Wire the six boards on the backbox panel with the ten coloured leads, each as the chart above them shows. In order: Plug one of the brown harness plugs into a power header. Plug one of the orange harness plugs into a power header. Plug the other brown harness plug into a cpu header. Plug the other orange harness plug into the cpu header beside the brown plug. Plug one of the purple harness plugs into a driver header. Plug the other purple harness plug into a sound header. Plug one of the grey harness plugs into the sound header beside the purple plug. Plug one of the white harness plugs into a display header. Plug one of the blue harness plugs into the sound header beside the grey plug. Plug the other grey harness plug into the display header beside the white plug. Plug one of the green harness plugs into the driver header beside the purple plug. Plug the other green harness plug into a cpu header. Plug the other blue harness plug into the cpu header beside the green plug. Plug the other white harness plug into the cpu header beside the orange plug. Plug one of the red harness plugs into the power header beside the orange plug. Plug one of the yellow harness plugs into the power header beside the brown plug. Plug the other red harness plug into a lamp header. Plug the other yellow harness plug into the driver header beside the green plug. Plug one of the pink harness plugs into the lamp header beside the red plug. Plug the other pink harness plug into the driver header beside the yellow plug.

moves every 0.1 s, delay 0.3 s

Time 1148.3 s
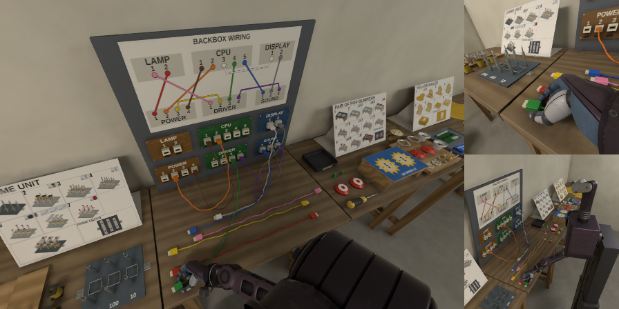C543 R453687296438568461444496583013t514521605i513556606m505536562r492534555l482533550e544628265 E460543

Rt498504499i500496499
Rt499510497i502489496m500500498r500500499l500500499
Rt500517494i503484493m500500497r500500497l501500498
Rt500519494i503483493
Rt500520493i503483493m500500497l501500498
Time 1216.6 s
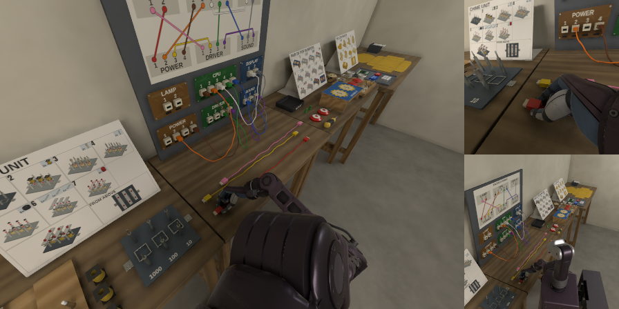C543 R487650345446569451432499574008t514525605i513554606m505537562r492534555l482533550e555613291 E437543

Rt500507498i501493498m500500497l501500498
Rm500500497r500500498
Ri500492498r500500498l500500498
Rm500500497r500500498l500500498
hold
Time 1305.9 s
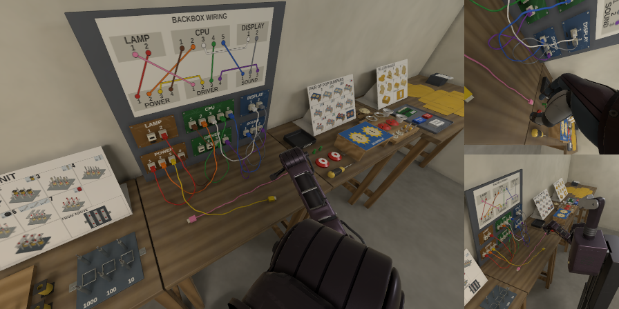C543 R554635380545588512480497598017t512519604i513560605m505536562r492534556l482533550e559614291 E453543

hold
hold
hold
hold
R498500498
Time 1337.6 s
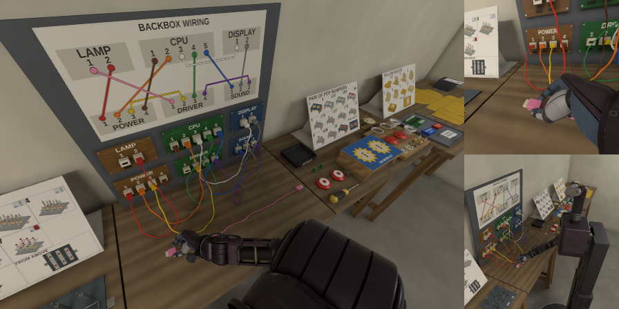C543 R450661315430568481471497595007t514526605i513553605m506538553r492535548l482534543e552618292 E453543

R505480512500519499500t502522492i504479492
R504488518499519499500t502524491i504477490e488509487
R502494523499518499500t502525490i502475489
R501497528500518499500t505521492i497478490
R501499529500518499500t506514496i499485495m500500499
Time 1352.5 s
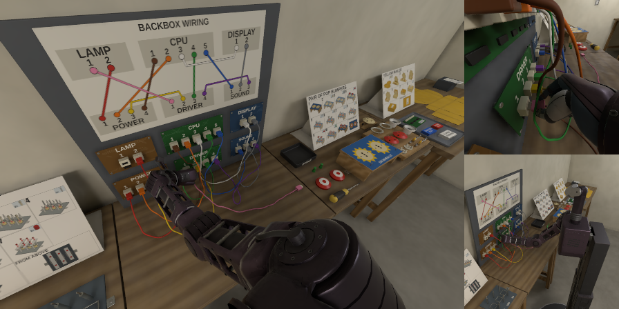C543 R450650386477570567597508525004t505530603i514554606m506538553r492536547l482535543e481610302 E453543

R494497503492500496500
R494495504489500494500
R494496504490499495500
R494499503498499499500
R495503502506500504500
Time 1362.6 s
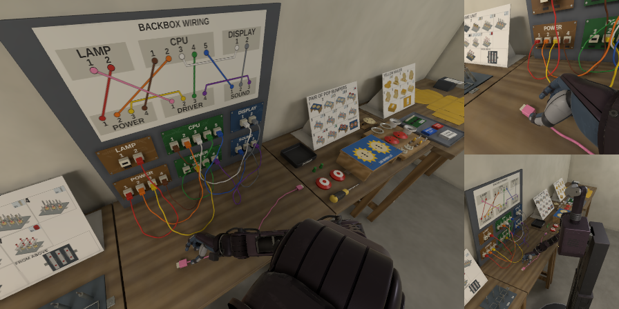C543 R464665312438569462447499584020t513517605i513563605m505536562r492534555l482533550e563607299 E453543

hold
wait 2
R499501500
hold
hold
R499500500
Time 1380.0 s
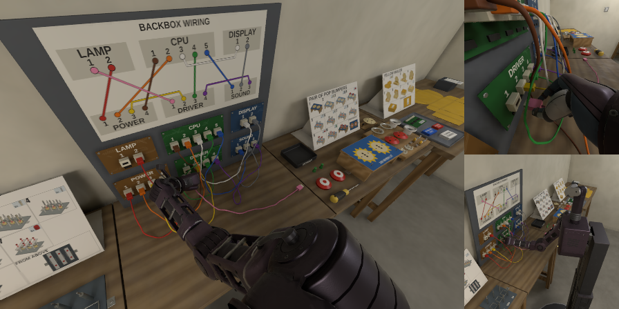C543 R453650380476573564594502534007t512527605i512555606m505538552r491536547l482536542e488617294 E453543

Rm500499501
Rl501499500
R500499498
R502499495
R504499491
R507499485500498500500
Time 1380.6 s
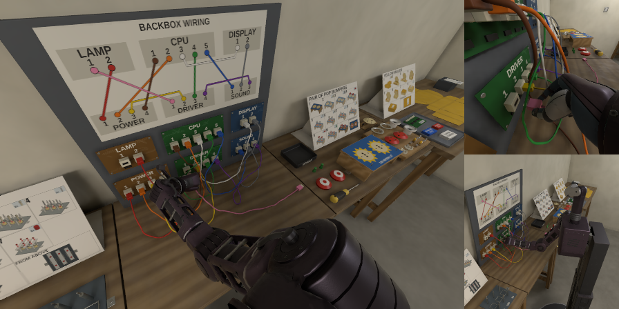C543 R453650380476573564594502534007t512527605i513554606m505537553r491536547l482535543e488617294 E453543

R510499480500496500500e518515484
R511498477500492500500
R511498475500487500500
R511497475501484500500
R510497475501482500500t502513496i502486496
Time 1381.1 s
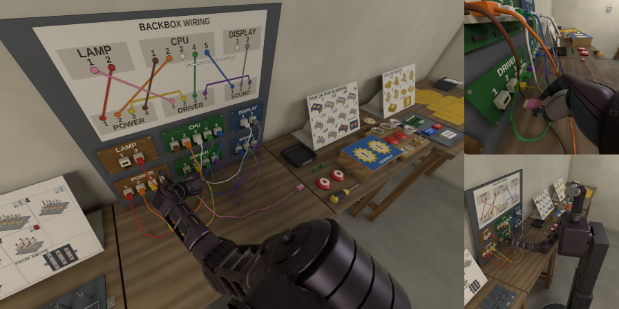C543 R457650372472573562592502540007t512527605i513554606m505537553r491536547l482535543e495623286 E453543

R509497475501481500500t502512497i502488497
R509497475501481500500t501511497e542507485
R508498475501481500500i501489497e543504489
R507499475500481500500i501488496e543501492
R504502476500481500500i501489497e543497498
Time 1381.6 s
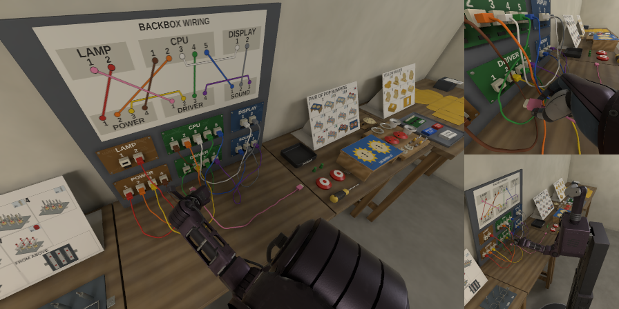C543 R462648359453572551574501567007t512527605i513554606m505537553r491536547l482535543e515629275 E453543

R501506476500481500500e541495500
R499510477500481500500
R497511478501481500500t501513496i502487496
R496511478501480500500t501512496
R496511478500481500500
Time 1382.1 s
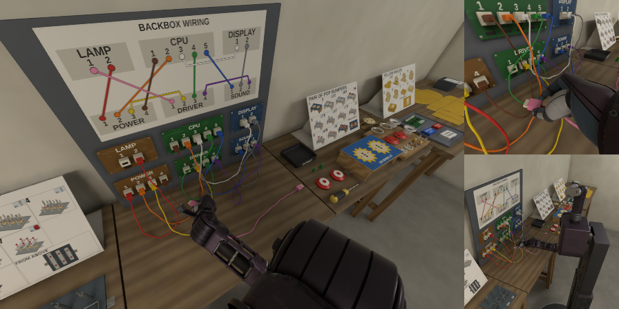C543 R463650345438572532546501589007t512527605i513554606m505537553r491536547l482535543e536628273 E453543

R496511477500481500500
R496511478500481500500i502488497
R497511478500481500500e523488516
R496511478500481500500t501514496i502486496e521487518
R496512478500481500500t501511497i501488496e517487519
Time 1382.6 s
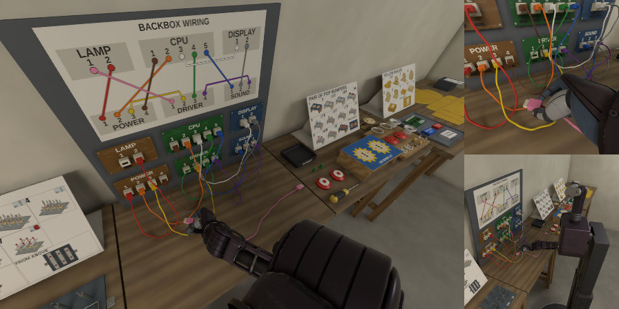C543 R461656333431572509512500599007t512526605i513554606m505537553r491536547l482535543e550624276 E453543

R496512478500481500500t502513496i502486495
R496511478501481500500t502515495i503484495
R495511478501481500500t502518494i503483494
R494511477500480500500t501516495i502485495m500501499
R495511478500481500500t501513496i501487496
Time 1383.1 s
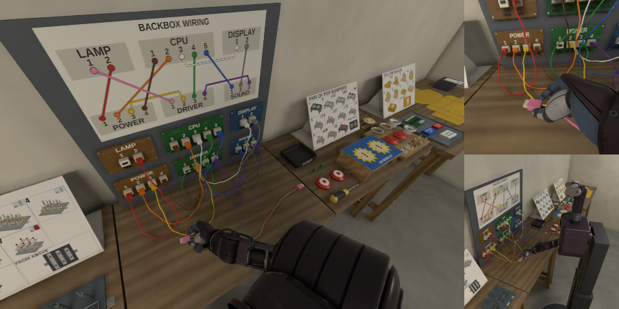C543 R459663320432572485477499597007t512526605i513554606m505537553r491536547l482535543e558618285 E453543

R496512482500484500500t502515495i502485495
R497513485500488500500t502517494i503483494
R498515491500492500500t501515495i502485495
R499515496t501511497i501489497
R499512499m500500501
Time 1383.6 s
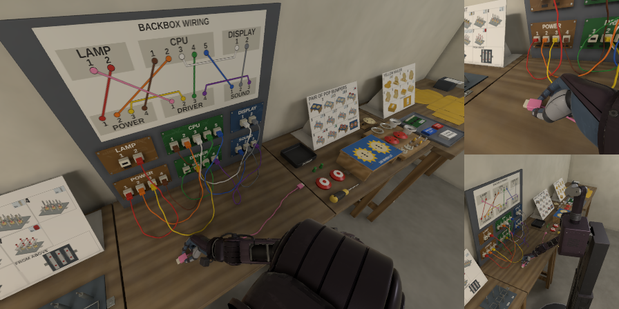C543 R458669309439572466449498586007t512527605i513554606m505538552r491536547l482535543e558614294 E453543

R499508500t501508498i501492498
Rt501503499i501497499m500500501
Rt500499500i500501500m500500499
Rt499497500i500503500m500500499
Rt499495500i500504500
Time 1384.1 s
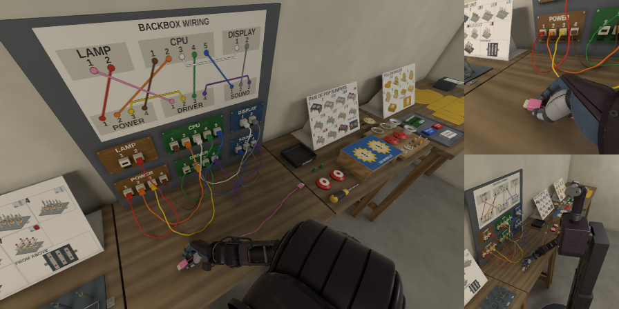C543 R457675308440572464446498584008t512526605i513555606m505538553r491536547l482535543e556615294 E453543

Rt499489499i500508499m500499504r500499504l500500502
Rt500488499i500505499r500499503l500499503
Rt500489499m500498507r500498506l501498505
Rm500499506r500500503
R499500499t501501500m500500505r500500503l500500503
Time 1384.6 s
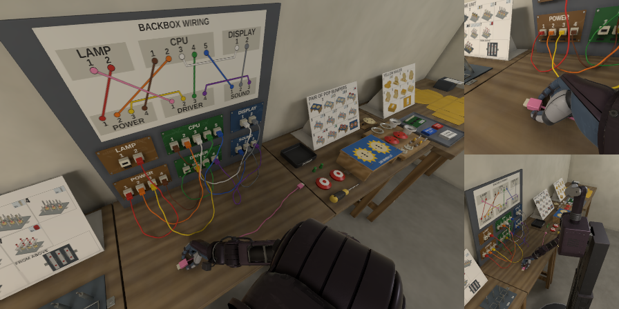C543 R457675308441572464446498584020t512518604i513562605m506537555r491535550l482534545e556615294 E453543

R499499499t501504501l500500501
R499495499m500500502r500500502l500500502
R500489500
R505483503t500501500i500499500
R511481507499500502500r500499501
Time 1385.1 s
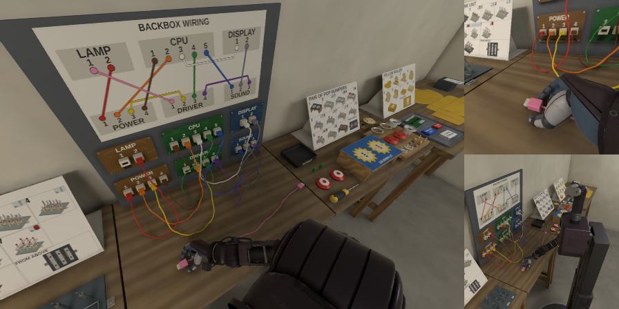C543 R457674308441572464446498584022t513515604i513563605m506537562r491535554l482533549e556615294 E453543

R517484510498500503500
R518488511498500503500
R511493507
R503498502499500501500
hold
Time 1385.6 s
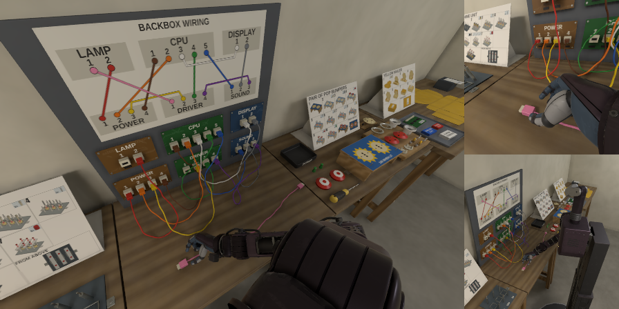C543 R464665312438569462446498584020t513517604i513562605m506536562r491534556l482533550e563608298 E453543

hold
hold
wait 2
R499501500
hold
hold
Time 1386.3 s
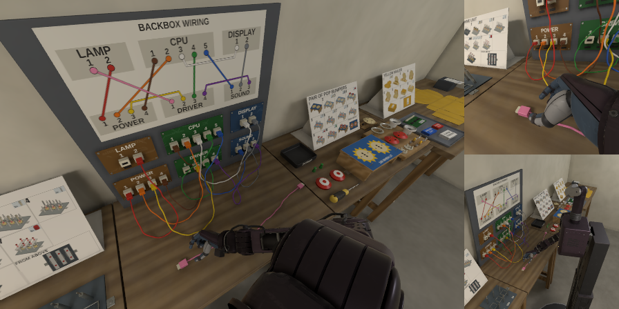C543 R465665312438568462446498584020t513517604i513562605m506536562r491534556l482533550e564607299 E453543

R499500500
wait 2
R500492501500501500500t500502500i500498500
R502483504501503500500t500508499i501493499m500500499r500500499l501500499
R506472509501505500500t500503500i500498500m500501500r501500500l501500500
R510464516501507500500t500509498i500492498m500500498r500500498l500500499e517480507
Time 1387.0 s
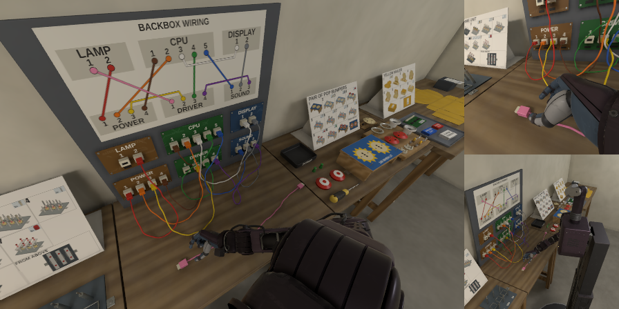C543 R465664313437568462447498585020t513517604i513561605m506536562r491534556l482533550e564607299 E453543

R515462523501508500500t499497501i499503501m500500501r500500501l500500501
R518463528500507501500
R518465530500507501500t500495501r500500501
R517468529501507500500
R513476522501505500500
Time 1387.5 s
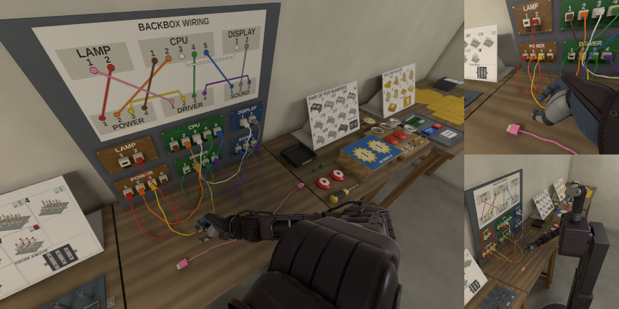C543 R472646323433568471457497590014t512521604i513559605m506536562r492534556l482533550e573595303 E453543

R508485514501503500500
R503492507
hold
hold
hold
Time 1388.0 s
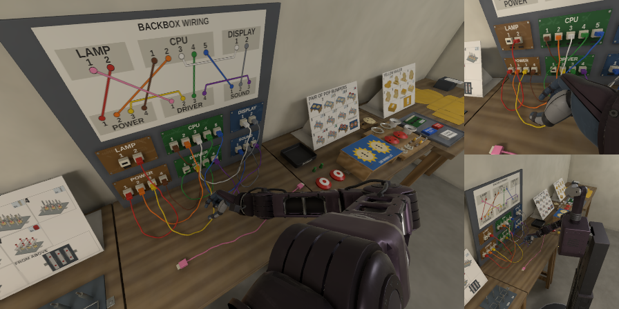C543 R478635334431568477465496593017t513519605i512560606m506536563r492534556l482533551e578584306 E453543

hold
Re502510489
R499500500e501518482
Re500520480
Re498521479
Re496523477
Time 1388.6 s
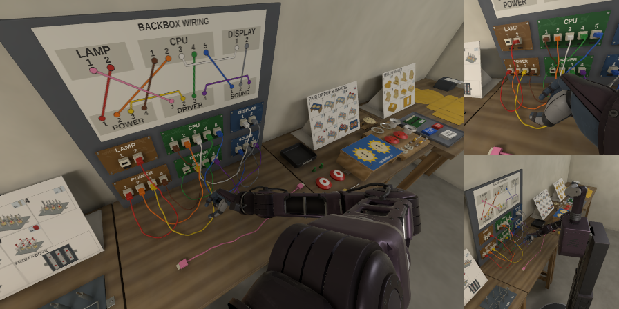C543 R478635334431569477465496593017t513519605i512560606m506536563r492534556l482533551e578588302 E453543

R499500500500500500500e494526475
Re490528472
Re485531470
Re479532468
Re473534466
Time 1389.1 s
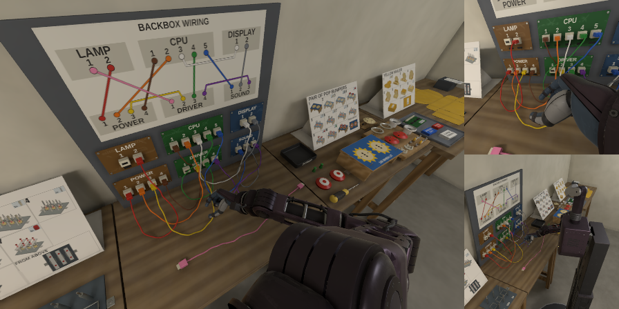C543 R478635334431568477465496594017t513519605i512560606m506536563r492534556l482533551e575602289 E453543

Re465534466
Re461531469
Re471520480
hold
hold
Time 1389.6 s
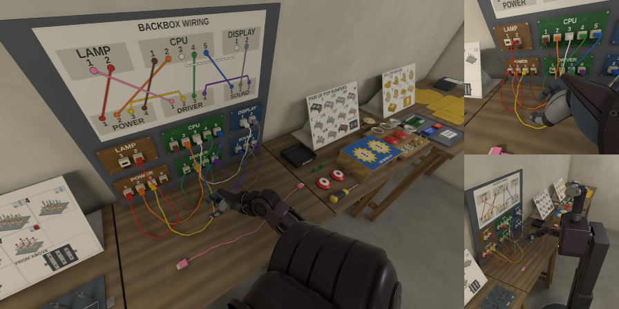C543 R478635334431568477465496594017t513519605i512560606m506536563r492534556l482533551e559619272 E453543

R500500500
hold
B499503503
B493512515
B485525532
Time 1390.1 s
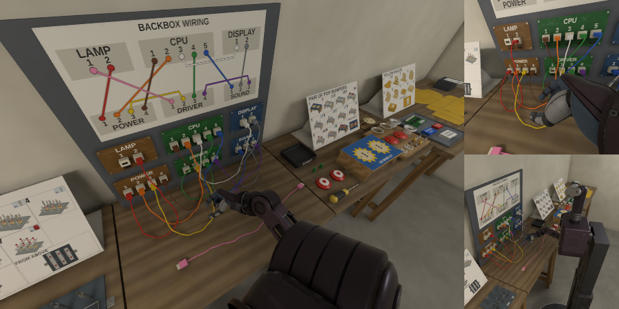C543 R478635334431568477465496593017t513519605i512560606m506536563r492534556l482533551e556621270 E453543

B480534544
B479537546
B483530536
B491516520
B501508510
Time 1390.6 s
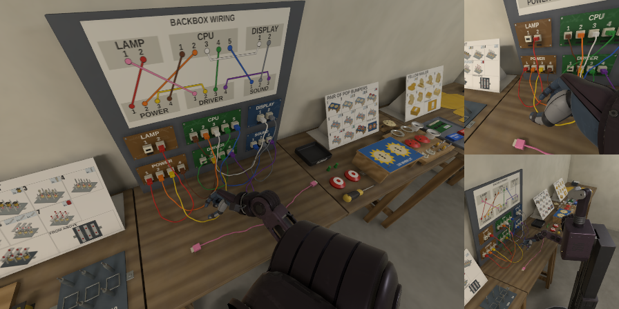C543 R478635334431569477465496593017t513519605i512560606m506536563r492534556l482533551e556621270 E453543

B512514516
B521528529
B527538539
R489498493 B527540541
B523534535
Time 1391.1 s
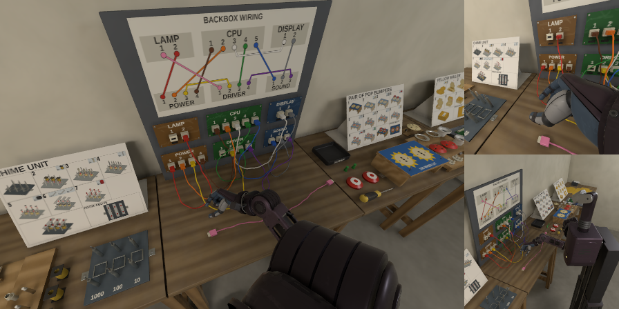C543 R477635334430568476465496593017t513519605i512560606m506536563r492534556l482533551e552621268 E452543

B515522523
hold
hold
hold
hold
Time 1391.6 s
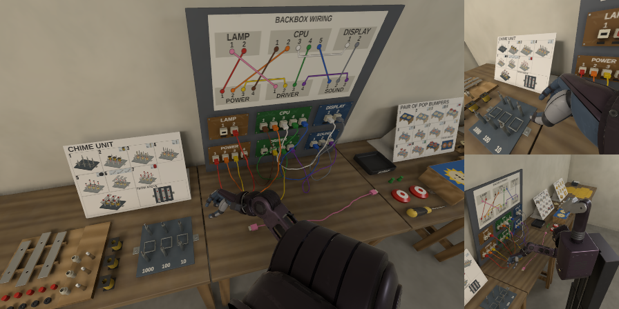C543 R480635334431569477465496594017t513519605i512560606m506536563r492534556l482533551e559621270 E453543

hold
hold
hold
hold
hold
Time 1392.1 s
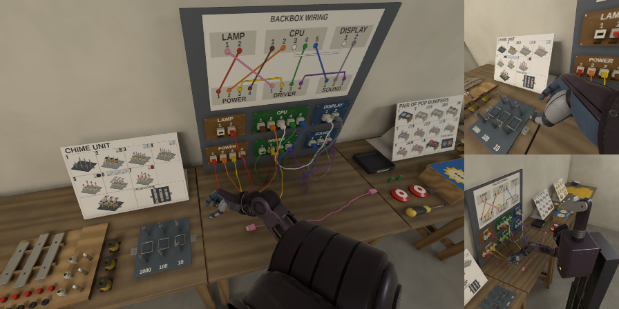C543 R478635334431569477465496593017t513519605i512560606m506536563r492534556l482533551e556621270 E453543

hold
hold
E489500
E465500
E441500
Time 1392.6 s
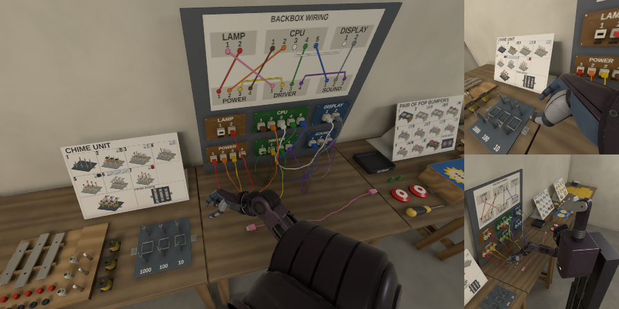C543 R478635334431568477465496593017t513519605i512560606m506536563r492534556l482533551e556621270 E453543

E431500
E446500
hold
hold
hold
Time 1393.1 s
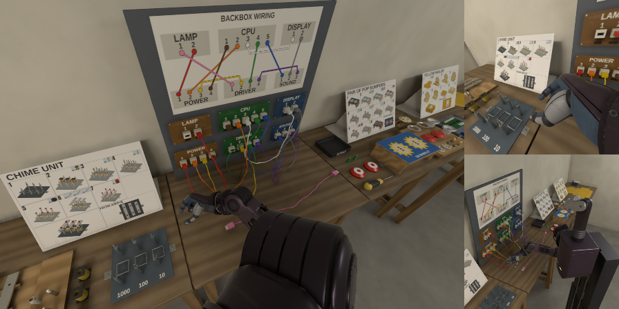C543 R453635326439568460442496581017t513519605i512560606m506536563r492534556l482533551e545621284 E438543

hold
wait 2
R506502502
R514506506500501500500
R526510512500502500500
R536514517500503500500
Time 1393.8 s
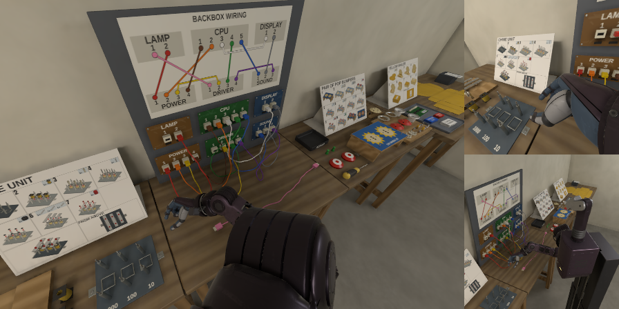C543 R449635324441568457438496579017t513519605i512560606m506536563r492534556l482533551e543621286 E435543

R542516519500503500500
R543517519501503500500
R544517520501503500500e518488494
R543518520500503500500e511492494
R540521519500503500500
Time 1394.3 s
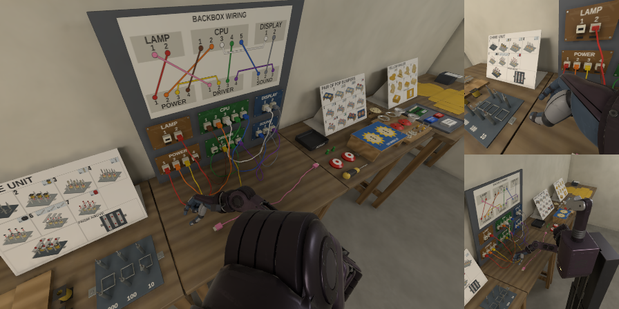C543 R466641332439568460442496581017t513519605i512560606m506536563r492534556l482533551e556613284 E435543

R535526517500503500500
R527532514
R519536510
R511530506501501499500
R506520503
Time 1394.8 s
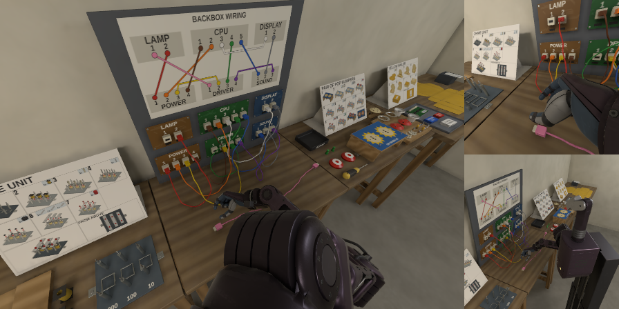C543 R488654343436568463446495584017t513519605i512560606m506536563r492534556l482533551e557612282 E435543

R502510501
hold
hold
hold
hold
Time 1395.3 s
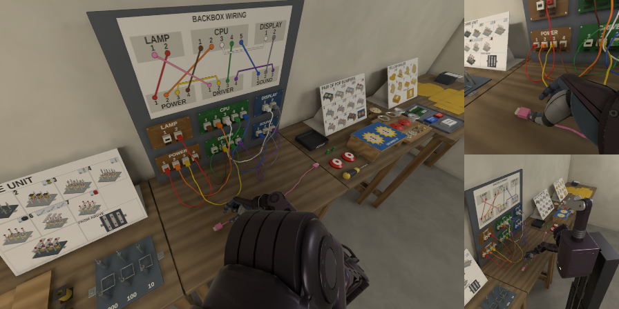C543 R493665345436568464447495585017t513519605i512560606m506536563r492534556l482533551e553615283 E435543

hold
R499499500
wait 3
R494503497
R488507494499501500500
R483511491
R481514490
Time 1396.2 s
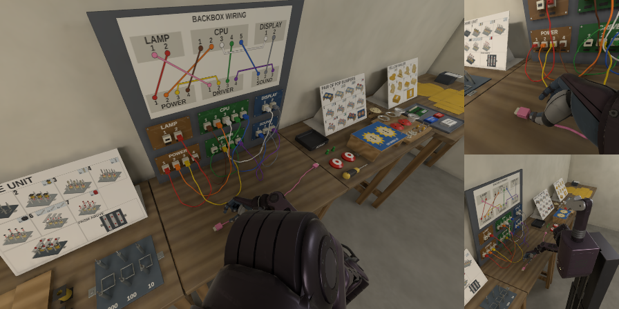C543 R493665346436568464447495585017t513519605i512560606m506536563r492534556l482533551e553615283 E435543

R486516492
R493515496
R497512498
R498508499
R499504500
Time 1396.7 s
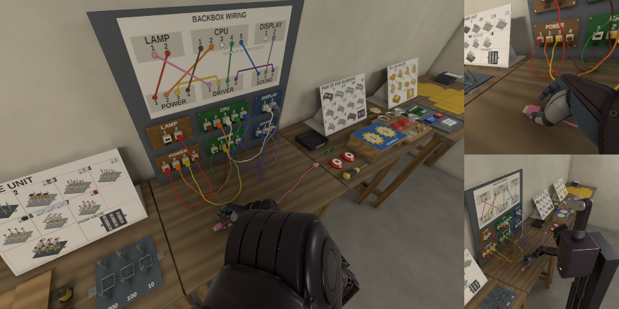C543 R486672342436568464448496585017t513519605i512560606m506536563r492534556l482533551e548619281 E435543

hold
Rt499500500
Rt498505500i500494500
hold
R499501499t499505500i501494500
Rt499505500i501494500
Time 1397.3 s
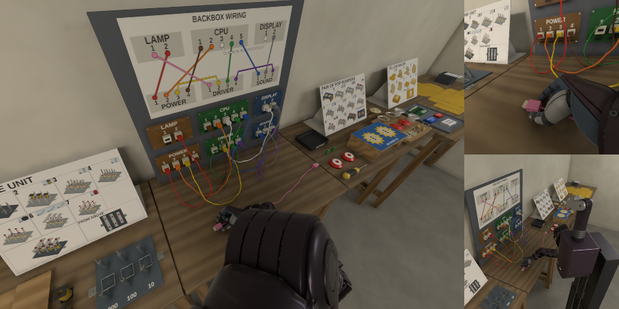C543 R486675342436568464448496585017t514519605i512560606m506536563r492534556l482533551e546620282 E435543

Rt499505500i501494500
Rt498501500i500497500
Rt499507497i501492497m500500499r500500499l500500499
Rt499514495i502486494m500500497r500500497l500500498
Rt500520493i503482492l501500498
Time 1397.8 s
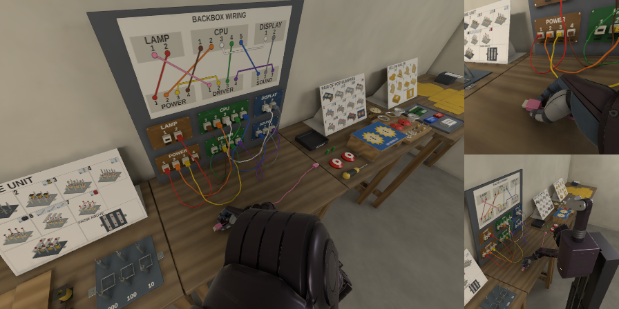C543 R486675342436568464448496585009t514523605i513553606m506536563r492534556l482533550e546620282 E435543

Ri503484494m500500497l501500498
Rt500519494m500500497r500500498l501501498
Rt500516495i502487495r500500498
Rt499510497i500491497m500500497r500500498l500500498
R499499500r500500498l500500498
R499496500t499511497i500490497m500500497r500500498
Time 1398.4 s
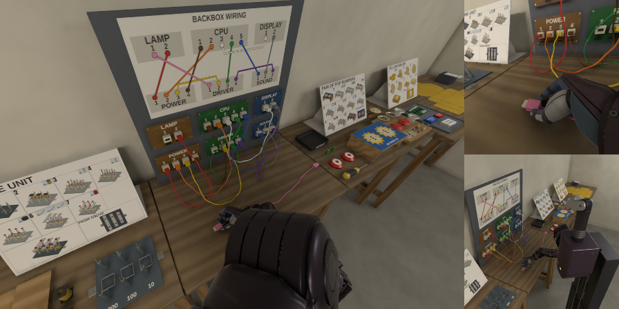C543 R486675342436568464448496585007t514524604i515551605m506536558r492534552l483533547e546620282 E435543

R499491500t500512497r500500498l500500498
R501483500500503500500m500500498r500501498
R503476500500507500500i502489496m500501498l500501498
R504471500500512500500
R505468501499515499500
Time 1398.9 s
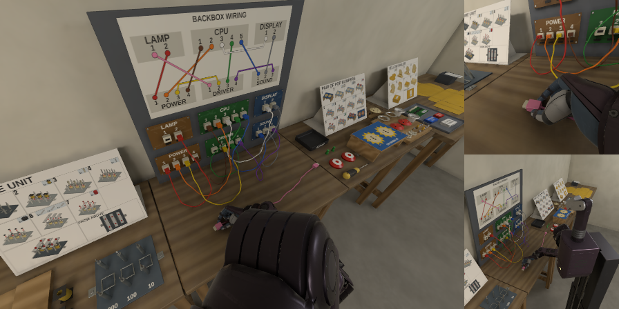C543 R486672342436568465448496586008t513524604i513552605m506537555r492533549l482533545e549618280 E435543

R505468502499517499500r500501499l500501499
R505470504500519500500t502511497e513491482
R504475509500519500500e505496486
R502481514499519500500r499501499e493506489
R499489522499519500500e482513495
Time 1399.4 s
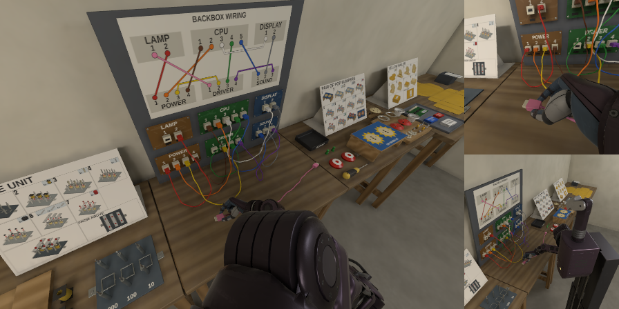C543 R489657343430569481471497596008t513524604i513552605m506538553r492535548l482535543e558613271 E435543

R497495528499519500500e473519499
R497498531500519499500t501513496i502488496
R497499531500519499500t501515495i502486495
R496499531500519499500t501518494i503483494
R496500531499520499500t501520493i503481492
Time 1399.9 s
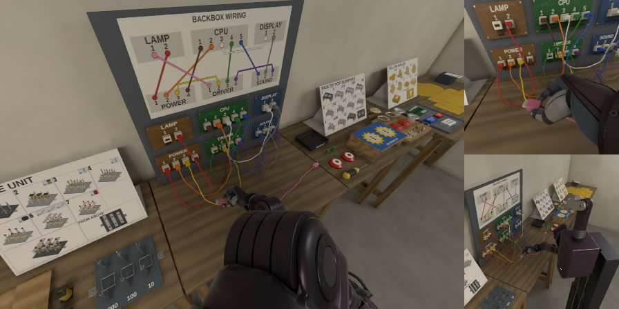C543 R490649355428569506506498600008t514524604i513552605m506538553r491536547l482535542e547620269 E435543

R496500531499520498500t502522492i504478491
R496499531499519498500t502524490i505476489
R496499531500519499500
R496500531500519499500
R496499531499519498500
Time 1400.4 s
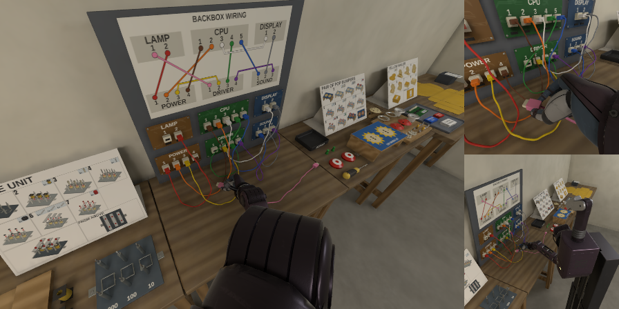C543 R489649373435570530541499591007t514525604i513551605m506538553r491536547l482535542e522629274 E435543

R496499532499519498500
R496499532500519499500
R496499532500519499500
R495499531500518498500
R494499530500517498500e466479533
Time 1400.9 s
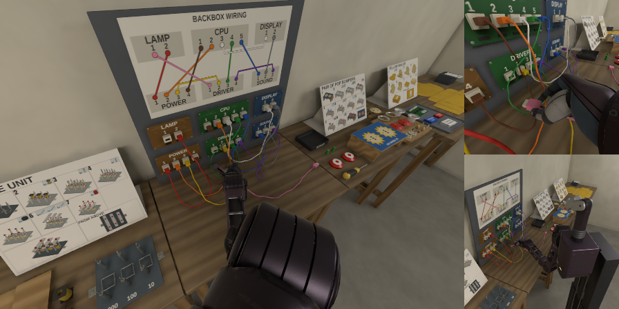C543 R488649391450571549569499572007t514525604i513551605m506538553r491536547l482535542e496628286 E435543

R493500528500513499500
R492502525500508499500
R490503521
R490503517500501500500
R493502511t501521492i504478491
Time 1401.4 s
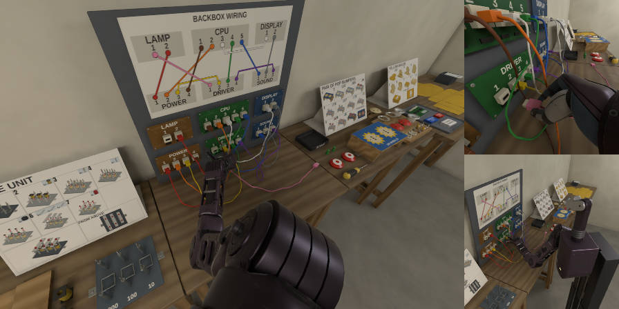C543 R486649407467572561587498549007t514525604i513551605m506538553r491536547l482535542e481617302 E435543

R495501507t500514496i503485495
Rt500511497i502488496
hold
Rt500512497i501487496
hold
